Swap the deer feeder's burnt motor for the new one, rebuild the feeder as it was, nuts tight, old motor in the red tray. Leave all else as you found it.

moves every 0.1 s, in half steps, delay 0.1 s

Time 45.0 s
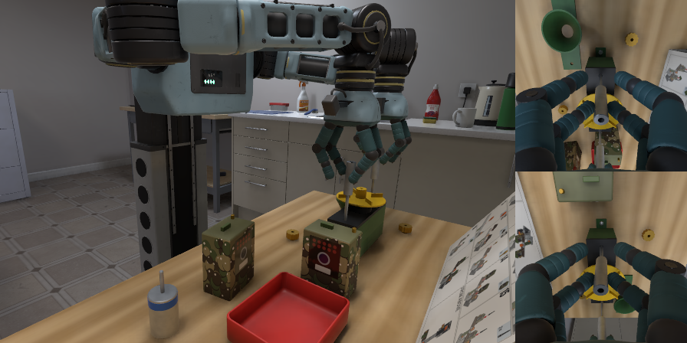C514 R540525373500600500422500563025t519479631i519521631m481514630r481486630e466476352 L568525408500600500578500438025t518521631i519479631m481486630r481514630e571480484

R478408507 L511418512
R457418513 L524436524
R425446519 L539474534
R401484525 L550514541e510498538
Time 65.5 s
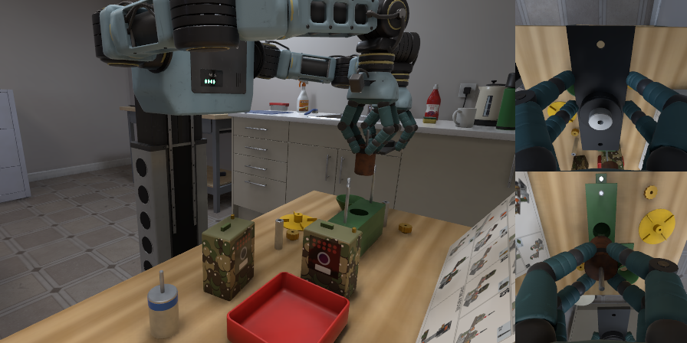C514 R553517389500600500422500563009t519488630i519513630m481514630r481486630e480469362 L582525434500600500578500438049t518532630i519467631m481467631r481532631e574480509

R425464395
R415484378
R412494373e402502439
R410500371e401504446
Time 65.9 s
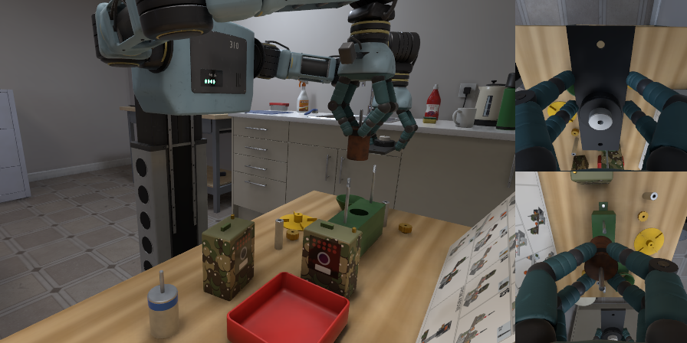C514 R542510373501600500422500562009t519488630i519513630m481514630r481486630e467469352 L582525434500600500578500438049t518532630i519467631m481467631r481532631e574480509

R408506372e405504454
R409516373e401510461
R411526374e410514469
R415544381e415520476
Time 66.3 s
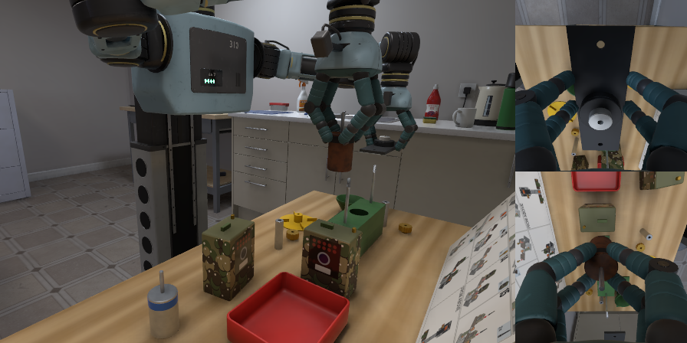C514 R529512354501600500422500562009t519488630i519513630m481514630r481486630e452470345 L582525434500600500578500438049t518532630i519467631m481467631r481532631e574480509

R422562389e422522483
R431588405
R444606422
R459620446
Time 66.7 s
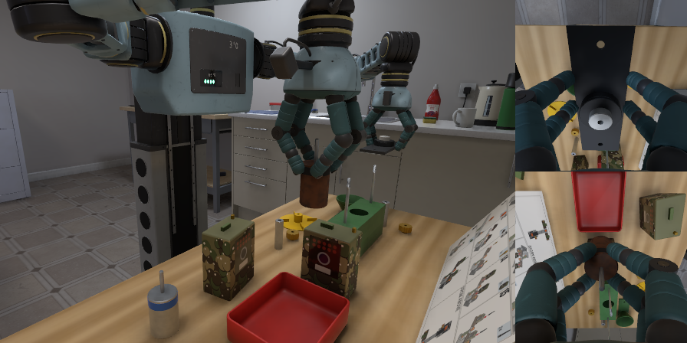C514 R518522337500600501422500562009t519488630i519513630m481514630r481486630e440474343 L582525434500600500578500438049t518532630i519467631m481467631r481532631e574480509

R474622466t499510496i501481491m501482491r501518491
R485606484
R493586496
R497552500
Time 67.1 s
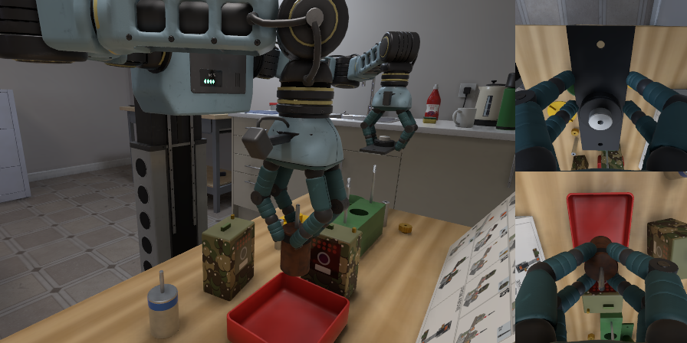C514 R514540331500600501422499562009t519488630i519513630m481514630r481486630e438480343 L582525433500600500578500438049t518532630i519467631m481467631r481532631e574480509

R497526503
hold
Ri501482492m501484493r501518492
hold
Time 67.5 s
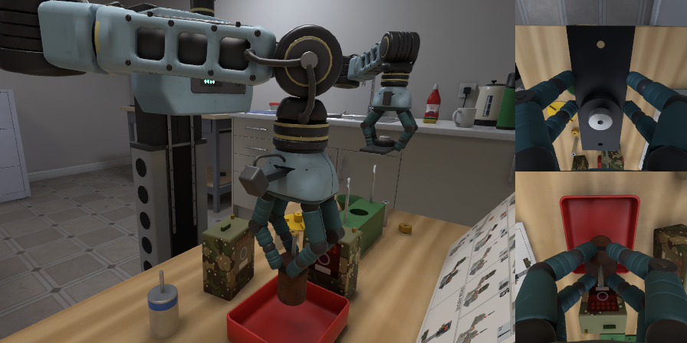C514 R513545331500600500422500562008t520488630i519513630m481512629r481487630e438481343 L582525434500600500578500438049t518532630i519467631m481467631r481532631e574480509

R500498503
R500500503
R499510502
R499522502i501482491m501485493r501518492
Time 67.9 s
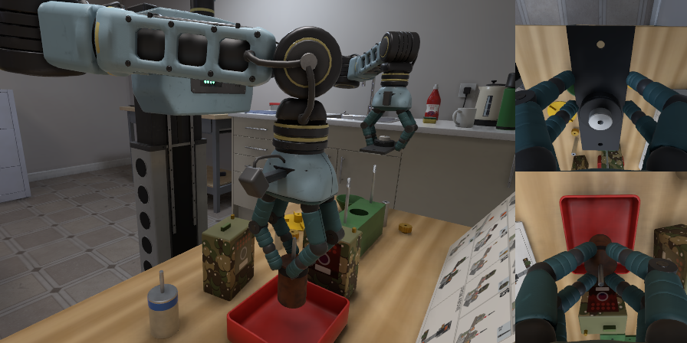C514 R513546331500600500422500563008t520488630i519513630m481512629r481487630e438481343 L582525434500600500578500438049t518532630i519467631m481467631r481532631e574480509

R499538502i501482491m501485493r501518492
R499548502i501482491m501485493r501518492
R499554502i501482492m501485494r501518492
R499550502i501482492m501485494r501518492
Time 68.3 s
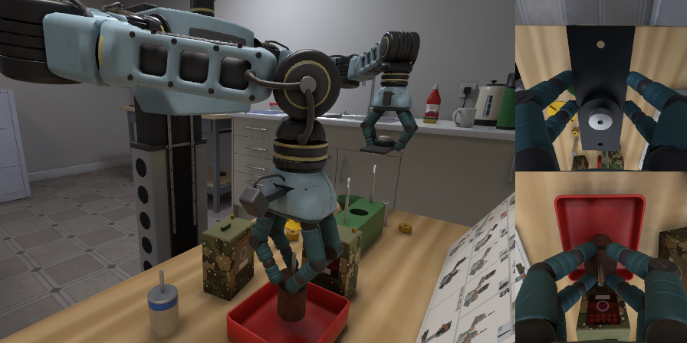C514 R514552331500600500422500563008t520488630i519513630m481512629r481487630e439484344 L582525434500600500578500438049t518532630i519467631m481467631r481532631e574480509

R497536503i502482491m502485493r501518491
Ri502482491m502485493r502518491
R497510503t498510496i502482491m502485493r502518491
Ri502482492m502485494r502518492
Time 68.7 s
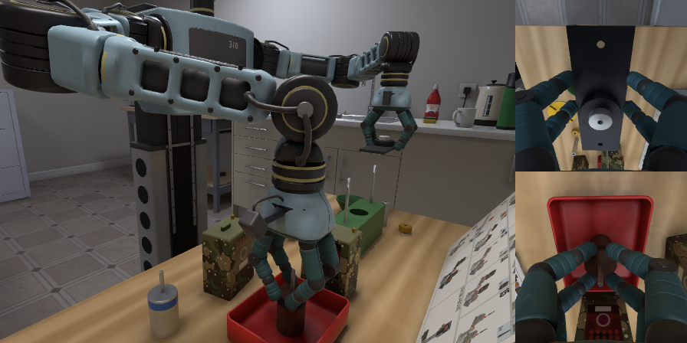C514 R513556331500600500422500563008t520488630i519512630m481512629r481487630e439485344 L582525434500600500578500438049t518532630i519467631m481467631r481532631e574480509

Ri502482492m502486494r502518492 Lt500477495m500537486
Ri502482492m502486494r502518492
Rt499508497i501486494m501489495r501514494
Rt499503499i500495498m500496498r500505498
R497508503t500499500i500501500m500501500r500499500
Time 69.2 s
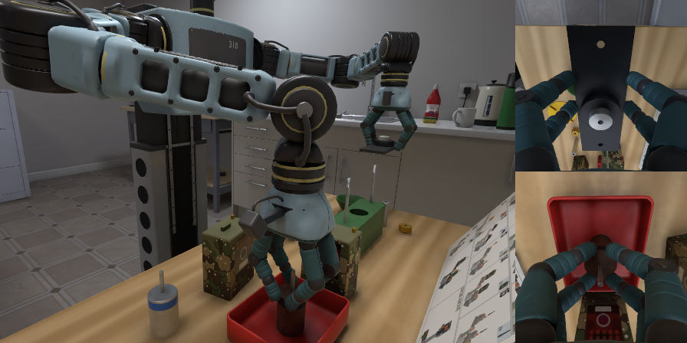C514 R513556331500600500422500563009t520488630i519513630m481512629r481486630e439486344 L582525434500600500578500438049t518532631i519467631m481467631r481532631e574480509

R497506503t500497500i500503500m500503500r500497500
R497502503t500495500i500505500m500505500r500495500
R499482502t499489500i500511500m500512501r500489500
R499458502t499487501i500512501m500513502r500488501e498476496
R499434502t498490501i500509501m500509502r500492501e497470495
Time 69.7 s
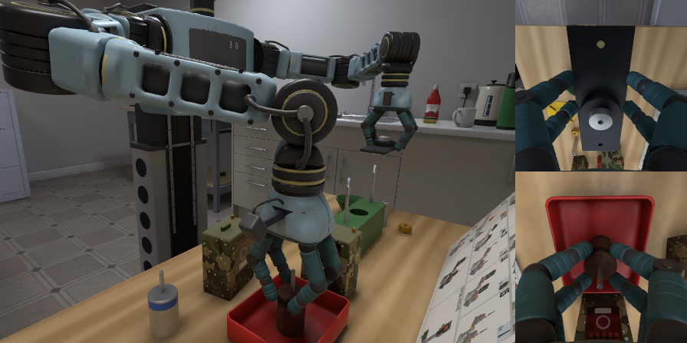C514 R514556331500600500422500562025t520480630i519520630m481520630r481479630e439485344 L582525433500600500578500438049t518532631i519467631m481467631r481532631e574480509

R495420503t499497501i500503500m500503501r500498501
R473412503t499501500
R449410503t500502500i500499500
R412428503
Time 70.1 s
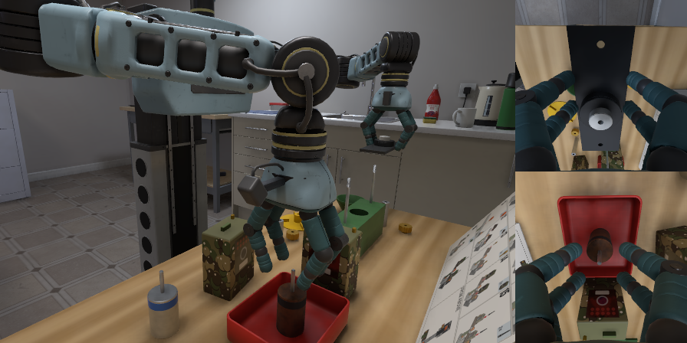C514 R512544331500600500422500562036t518474631i519526631m481526631r481474631e435480343 L582525434500600500578500438049t518532631i519467631m481467631r481532631e574480509

R384454505
R363478505
R357494506
R357508506
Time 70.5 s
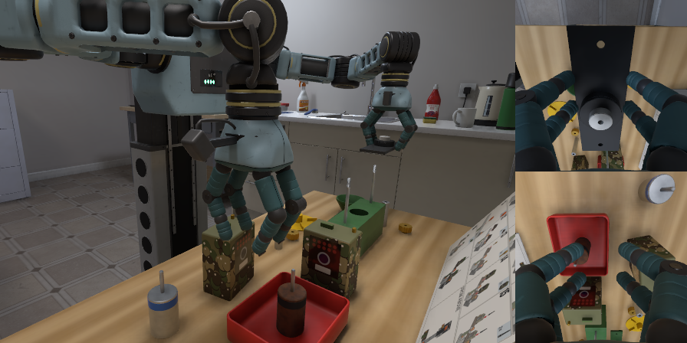C514 R495536331501600500422501562034t519475631i519525631m481525631r481475631e416477344 L582525434500600500578500438049t518532631i519467631m481467631r481532631e574480509

R366520505
R394536506
R429546505
R462540504
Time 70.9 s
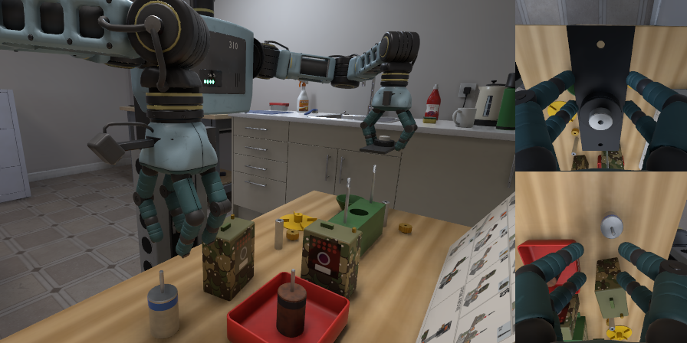C514 R476540332501600500422501563034t519475631i519525631m481525631r481475631e401475350 L582525434500600500578500438049t518532631i519467631m481467631r481532631e574480509

hold
hold
hold
hold
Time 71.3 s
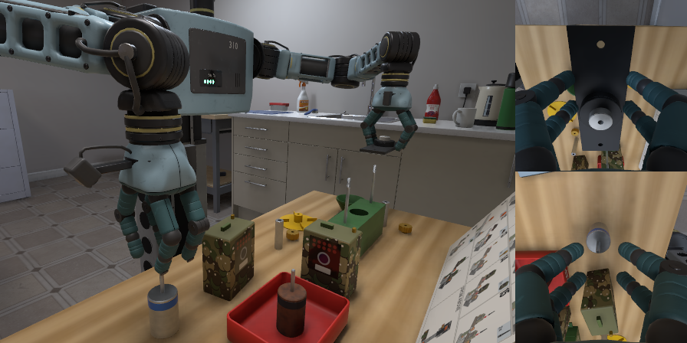C514 R473544332500600500422500562034t519475631i519525631m481525631r481475631e400475350 L582525433500600500578500438049t518532631i519467631m481467631r481532631e574480509

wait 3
R500498503
R502498504
hold
hold
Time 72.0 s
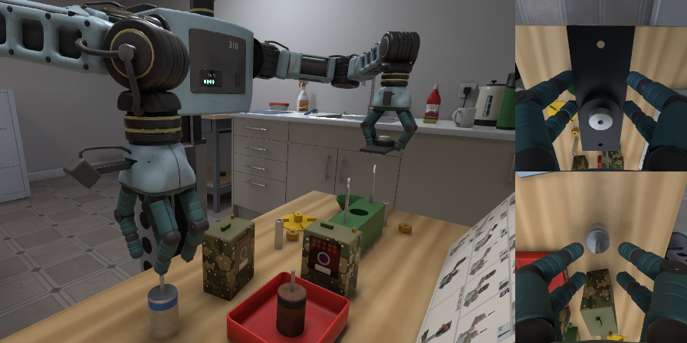C514 R473544332500600500422500563034t519475631i519525631m481525631r481475631e400475350 L582525434500600500578500438049t518532631i519467631m481467631r481532631e574480509

hold
hold
R498502493
R499506486
R499520486
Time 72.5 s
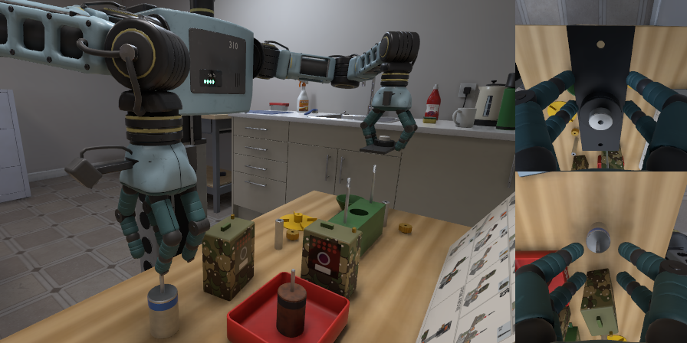C514 R473544331500600500422500563034t519475631i519525631m481525631r481475631e400476350 L582525434500600500578500438049t518532631i519467631m481467631r481532631e574480509

R499536492
R498550499
R499556502
R499556502
